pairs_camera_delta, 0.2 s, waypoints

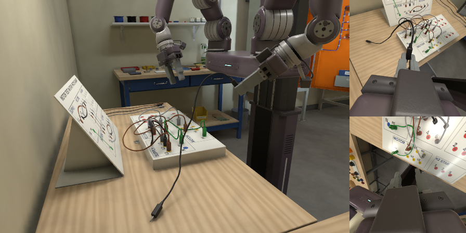R 9 -152 939, 33 95 3, -68 21 70, 40. L 185 -78 642, -69 55 48, 36 -31 88, 12. Base. Camera 1210, -3 -95 -31

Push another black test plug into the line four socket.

R: position x=-4 y=-24 z=-9 rotation rx=-4.5 ry=+1.8 rz=-5.1 | L: position x=-33 y=-5 z=+58 rotation rx=+0.3 ry=+4.0 rz=+2.6 grip=-12 | base forward=+0 left=-1 turn_left=+0.0
